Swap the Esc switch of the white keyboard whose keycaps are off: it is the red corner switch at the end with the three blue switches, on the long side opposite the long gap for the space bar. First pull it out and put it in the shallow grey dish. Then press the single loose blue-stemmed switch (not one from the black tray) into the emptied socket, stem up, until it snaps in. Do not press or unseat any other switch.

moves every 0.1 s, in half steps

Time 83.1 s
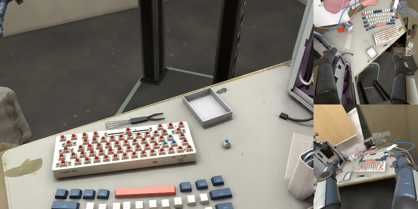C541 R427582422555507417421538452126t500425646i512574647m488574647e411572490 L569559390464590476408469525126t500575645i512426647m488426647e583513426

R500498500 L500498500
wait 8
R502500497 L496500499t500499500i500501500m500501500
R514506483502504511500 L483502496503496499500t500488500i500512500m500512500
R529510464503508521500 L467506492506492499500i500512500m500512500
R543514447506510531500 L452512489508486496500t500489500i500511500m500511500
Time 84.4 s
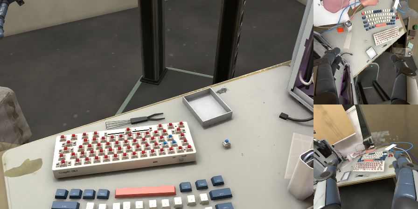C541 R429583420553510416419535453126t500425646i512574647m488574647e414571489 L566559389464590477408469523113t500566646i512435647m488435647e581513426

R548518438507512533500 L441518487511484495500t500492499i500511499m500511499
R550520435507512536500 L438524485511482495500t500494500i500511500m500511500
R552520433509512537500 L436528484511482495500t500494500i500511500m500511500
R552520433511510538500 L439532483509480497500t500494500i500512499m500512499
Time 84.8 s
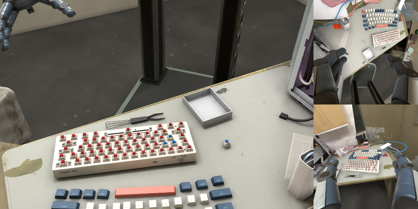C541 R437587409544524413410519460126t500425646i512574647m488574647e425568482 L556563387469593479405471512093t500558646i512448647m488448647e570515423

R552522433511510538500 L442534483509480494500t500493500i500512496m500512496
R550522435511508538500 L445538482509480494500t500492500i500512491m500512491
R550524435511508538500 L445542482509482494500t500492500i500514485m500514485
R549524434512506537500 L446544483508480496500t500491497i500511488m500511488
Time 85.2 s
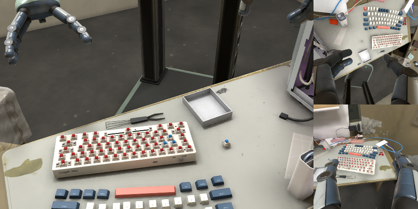C541 R446592397532539414406501465126t500425646i512574647m488574647e436565473 L547570384475595481403474499068t500549646i512464638m488464638e560519419

R548526431513506538500 L449546483508480496500t500491493i500510492m500510492
R548526431513506538500 L452546482508480496500t500491490i500510497m500510497
R547528433513504538500 L452548482509482494500t500488486i500512499m500512499
R547528433514504536500 L453550483509482494500t500489490i500505500m500505500
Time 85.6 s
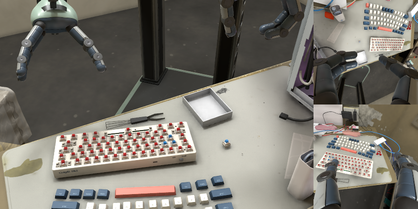C541 R454597385519551416407483468126t500425646i512574647m488574647e448563461 L538578381480597483404477486043t500537636i512476631m488476631e551525416

R544530433516502537500 L456552483509480494500t500491494i500505500m500505500
R543532432517502536500 L459554482506480494500t500494498i500503500m500503500
R540534433519502537500 L459556482506480494500t500494499
R538538432520502535500 L461556483506480494500t500493500i500502500m500502500
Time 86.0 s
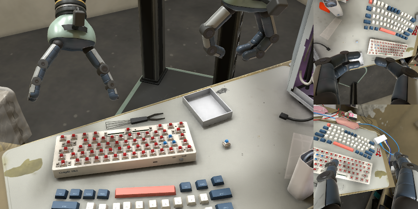C541 R461603374507562422412467466126t500425646i512574647m488574647e460563446 L531588378485598486405482474028t500527629i512481630m488481630e542532411

R536540435518500534500 L462556484507480493500t500495499
R531544439516500527500 L465558484507480493500t500492497i500504498m500504498
R525544445509500518500 L467558485506480492500t500499500i500501500m500501500
R517540453506500509500 L467560485504480493500t500495498i500505498m500505498
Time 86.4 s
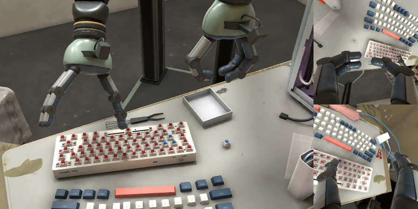C541 R466611363495570429418456462126t500425646i512574647m488574647e469565432 L525598375491599489408487462018t500519628i512484630m488484630e534540407

R512534465 L468560486504480493500t500499502i500499501m500499501
R504520479 L469562484504480493500t500497500i500502500m500502500
R502510489 L471562486504480493500t500500501i500497501m500497501
L473562487504480493500t500501501
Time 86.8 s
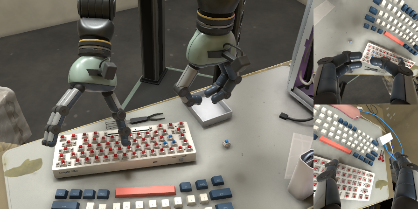C541 R468615358494571429419455462126t500425646i512574647m488574647e471569426 L520609373496600491413492451016t500518629i512485630m488485630e527549403

L474562488504480493500t500501501
L479562488504482493500
L481560489503488495500
L485554490
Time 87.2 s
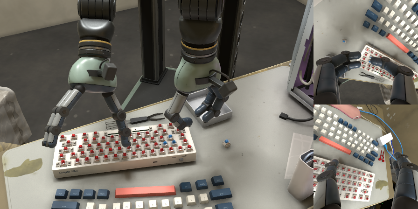C541 R468616358494571429419455462126t500425646i512574647m488574647e471569426 L516620371501600493419497442019t500518629i512483630m488483630e521558399

L488546492
L492538494
L492530497
L496518499
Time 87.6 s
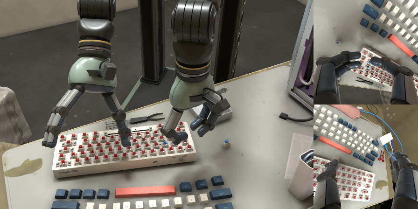C541 R468616358494571429419455462126t500425646i512574647m488574647e471569426 L514627370502600494419498441019t500518629i512483630m488483630e520564398

hold
hold
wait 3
R499496502 L500496500
hold
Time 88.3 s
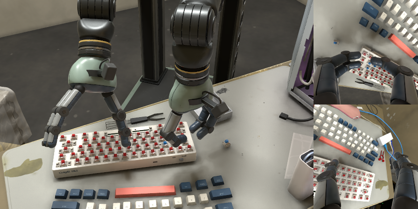C541 R468616358494571429419455462126t500425646i512574647m488574647e471569426 L514629369501600493419497441019t500518629i512483630m488483630e519565398

hold
hold
R503510499 L502508501500498500500
R506524499 L504520501
